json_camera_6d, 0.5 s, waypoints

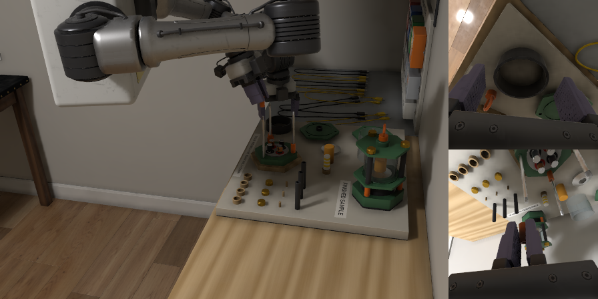R 87 -132 1255, 42 88 21, 57 -43 70, 11. L 166 -114 1536, 6 87 48, 97 -16 17, 94. Base. Camera 728, -6 -87 -48
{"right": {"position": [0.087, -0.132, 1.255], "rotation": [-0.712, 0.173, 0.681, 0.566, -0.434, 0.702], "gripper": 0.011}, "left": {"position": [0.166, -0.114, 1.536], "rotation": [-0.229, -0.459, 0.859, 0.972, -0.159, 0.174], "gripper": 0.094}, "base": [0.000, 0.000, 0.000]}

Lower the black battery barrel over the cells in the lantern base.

{"right": {"position": [0.091, -0.097, 1.285], "rotation": [-0.716, 0.166, 0.678, 0.566, -0.429, 0.704], "gripper": 0.008}, "left": {"position": [0.166, -0.114, 1.536], "rotation": [-0.229, -0.458, 0.859, 0.972, -0.159, 0.174], "gripper": 0.094}, "base": [0.000, 0.000, 0.000]}
